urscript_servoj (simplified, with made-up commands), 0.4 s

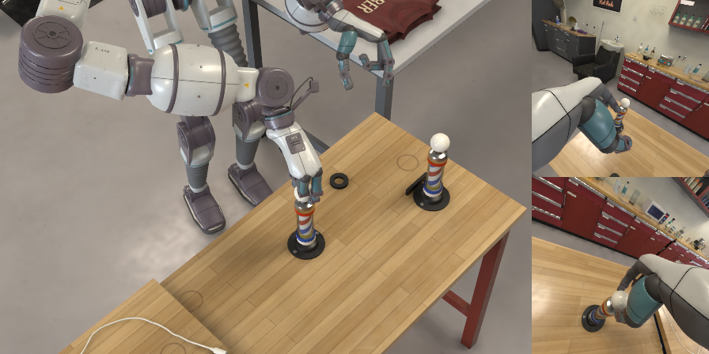R joints 111 40 -110 108 42 -68 93, 740 -110 209, 0 0 -100, 99 -15 0, 20, tips 13 30 152, 26 85 155, 9 55 78. L joints 29 11 -21 138 159 96 -90, 620 136 312, 62 -35 -71, -50 -87 0, 39, tips 21 -17 153, 21 -99 155, 9 -54 92. Torso joints 486. Base. Camera 1676 -664 1565, -57 28 -77, 51 86 -6
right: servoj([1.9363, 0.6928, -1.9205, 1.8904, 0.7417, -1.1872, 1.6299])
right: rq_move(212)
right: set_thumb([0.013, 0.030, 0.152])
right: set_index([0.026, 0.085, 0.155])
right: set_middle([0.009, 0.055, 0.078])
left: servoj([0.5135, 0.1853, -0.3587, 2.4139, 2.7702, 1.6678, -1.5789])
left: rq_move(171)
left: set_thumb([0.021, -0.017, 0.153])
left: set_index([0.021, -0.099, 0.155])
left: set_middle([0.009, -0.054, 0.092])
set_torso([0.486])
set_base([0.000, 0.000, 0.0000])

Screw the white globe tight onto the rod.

right: servoj([1.9369, 0.6963, -1.9201, 1.8922, 0.7426, -1.1871, 1.6273])
right: rq_move(209)
right: set_thumb([0.013, 0.028, 0.152])
right: set_index([0.026, 0.086, 0.155])
right: set_middle([0.009, 0.055, 0.079])
left: rq_move(170)
left: set_index([0.022, -0.099, 0.155])
left: set_middle([0.009, -0.055, 0.092])
set_base([0.000, 0.000, -0.0003])
